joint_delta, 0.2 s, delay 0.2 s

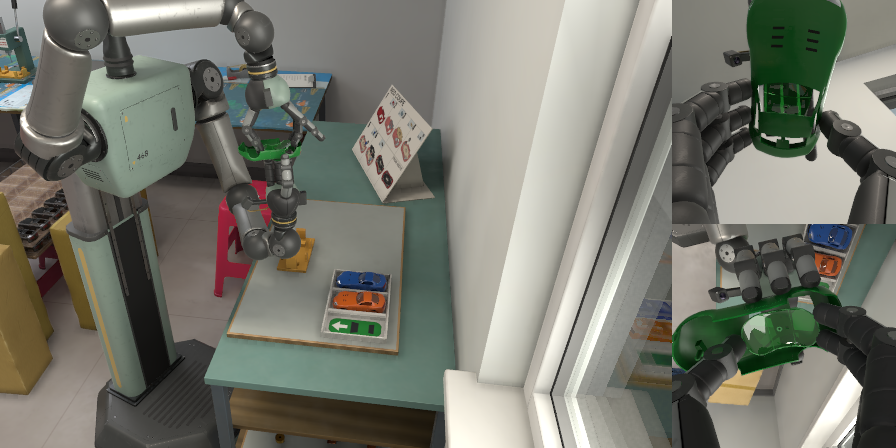R joints 149 8 -110 94 -71 48 139, 476 16 474, 16 4 -99, 78 61 15, 57, tips 0 -40 145, 23 31 147, 0 34 147, -23 93 137. L joints 21 -1 -46 89 54 72 54, 478 27 443, -2 4 100, 69 -72 5, 52, tips 0 37 144, 23 -31 146, 0 -33 146, -23 -32 146. Torso joints 773. Base. Camera 1099 -900 995, -39 74 -55, 88 47 2

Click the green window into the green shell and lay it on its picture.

R498500499499501498500485t500505499i500498499m500497499r500500500 L500500500500500500500485t500465488i500519495m500520495r500520495 B500500500
